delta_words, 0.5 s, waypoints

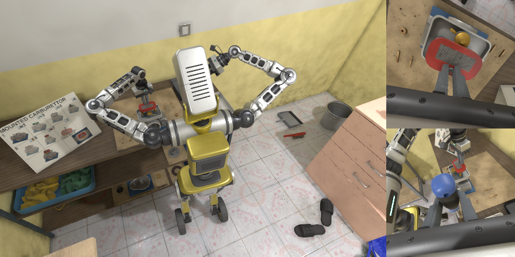R 30 654 920, -81 56 -18, -20 1 98, 32. L -297 838 919, 0 100 0, -83 0 -55, 10. Base. Camera 1057, -1 76 65, 100 1 0

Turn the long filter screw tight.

R up 1 close 10 L near 1 cw 56 close 10 B500500500
